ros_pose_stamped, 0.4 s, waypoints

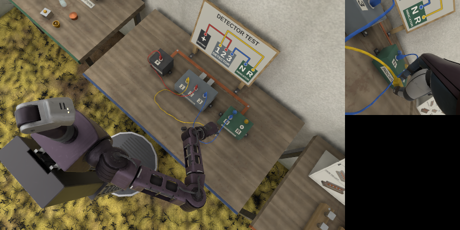R 481 -352 128, 15 -43 -89, 99 0 17, 4, tips 13 27 104, 14 49 105, 5 38 53, -8 35 48, -18 34 44. Base. Camera 179 -332 1204, 21 17 -96, 67 -74 1
pose: {position: {x: 0.4807, y: -0.3516, z: 0.1275}, orientation: {x: 0.702, y: 0.672, z: -0.100, w: 0.214}}
gripper: {position: 0.0037}
thumb: {thumb_x: 0.0125, thumb_y: 0.0271, thumb_z: 0.1043}
index: {index_x: 0.0137, index_y: 0.0488, index_z: 0.1053}
middle: {middle_x: 0.0054, middle_y: 0.0380, middle_z: 0.0531}
ring: {ring_x: -0.0082, ring_y: 0.0348, ring_z: 0.0479}
little: {little_x: -0.0181, little_y: 0.0341, little_z: 0.0435}
base: {forward: 0.0000, left: 0.0000, turn_left: 0.000}

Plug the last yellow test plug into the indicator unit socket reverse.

pose: {position: {x: 0.4868, y: -0.3731, z: 0.1775}, orientation: {x: 0.774, y: 0.613, z: 0.011, w: 0.160}}
gripper: {position: 0.0002}
thumb: {thumb_x: 0.0136, thumb_y: 0.0379, thumb_z: 0.1012}
index: {index_x: 0.0146, index_y: 0.0384, index_z: 0.1022}
middle: {middle_x: 0.0054, middle_y: 0.0380, middle_z: 0.0529}
ring: {ring_x: -0.0083, ring_y: 0.0340, ring_z: 0.0485}
little: {little_x: -0.0181, little_y: 0.0351, little_z: 0.0425}
base: {forward: -0.0001, left: 0.0003, turn_left: 0.000}
